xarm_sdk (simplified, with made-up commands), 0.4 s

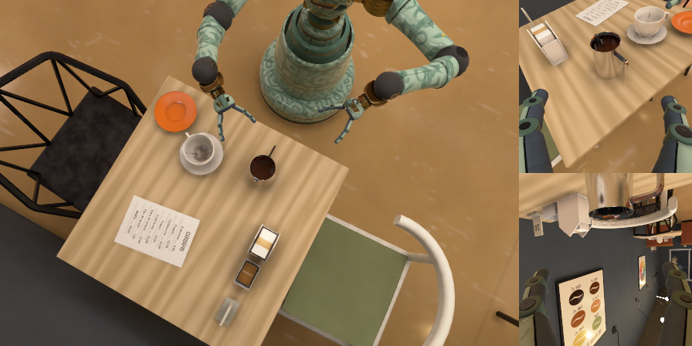R 617 -6 181, 47 80 -37, -86 51 0, 83, tips 0 -50 96, 0 49 97. L 500 206 205, 72 -46 -53, -62 -76 -18, 83, tips 0 50 96, 0 -49 97. Camera 853 188 1169, -16 -9 -98, -47 88 0
right.set_servo_cartesian([616.7, -5.8, 180.6, -179.6, 68.0, -120.0])
right.set_gripper_position(850)
right.move_thumb(0.0, -49.5, 96.4)
right.move_index(0.0, 49.0, 96.9)
left.set_servo_cartesian([499.6, 206.0, 205.2, -160.9, -56.2, -55.4])
left.set_gripper_position(850)
left.move_thumb(0.0, 49.6, 96.4)
left.move_index(0.0, -49.3, 96.7)

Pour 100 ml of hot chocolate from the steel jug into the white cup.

right.set_servo_cartesian([615.7, -5.6, 146.3, -179.6, 68.0, -120.0])
left.set_servo_cartesian([499.8, 206.0, 170.8, -161.0, -56.2, -55.3])
